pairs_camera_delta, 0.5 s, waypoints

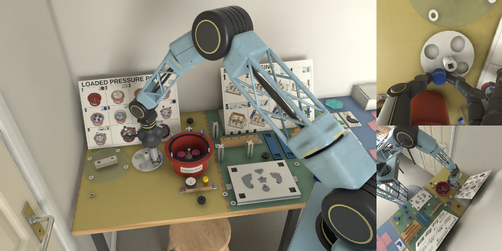R -134 127 1332, 9 73 68, -14 -67 73, 29, tips 0 -27 176, 30 126 155, 0 25 178, -30 126 155. Camera 974, -4 -77 -64

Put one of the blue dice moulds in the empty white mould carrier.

position x=+0 y=+0 z=+0 rotation rx=+0.1 ry=-0.1 rz=+0.0 grip=+23 thumb thumb_x=+0 thumb_y=-15 thumb_z=-1 index index_x=+0 index_y=+0 index_z=+0 middle middle_x=+0 middle_y=+8 middle_z=+0 ring ring_x=+0 ring_y=+0 ring_z=+0
